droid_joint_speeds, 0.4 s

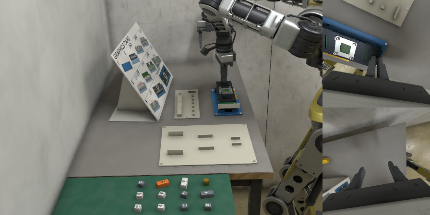R joints 93 32 -97 67 -85 86 -83, 560 -214 121, 0 0 -100, -88 -48 0, 67. L joints 112 5 -128 98 -69 54 115, 397 2 64, 0 0 -100, 59 -81 0, 7. Torso joints 434. Base. Camera -186 1391 722, 48 -75 -46, -86 -51 -7

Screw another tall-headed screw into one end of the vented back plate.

[0.00, 0.00, 0.00, 0.00, 0.00, 0.00, 0.00, 0.39, -0.17, 0.11, 0.20, -0.01, -0.21, 0.20, -1.99, 1.00, 0.000, 0.000, 0.000, 0.000]
